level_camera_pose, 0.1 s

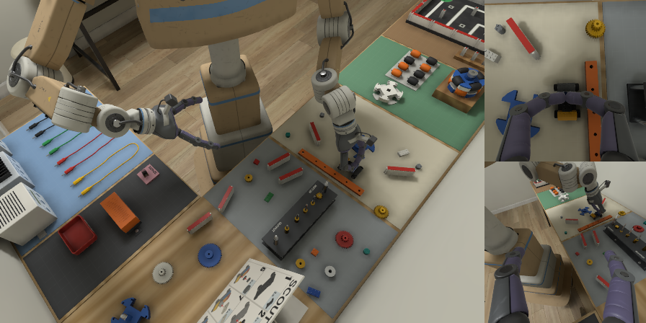R -144 626 504, 75 55 36, 34 15 -93, 126, tips 0 -74 146, 0 74 147. L 281 831 474, 34 89 -31, -68 1 -73, 0, tips 0 8 129, 0 -7 129. Base. Camera 865, -7 85 52, 100 8 0
R464656376575555536534515407126t500500500i500500500 L570708369534589469432501427000t500500500i500500500 B500500500

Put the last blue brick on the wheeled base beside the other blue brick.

L570708369534589469432500427000t500495497i500507495
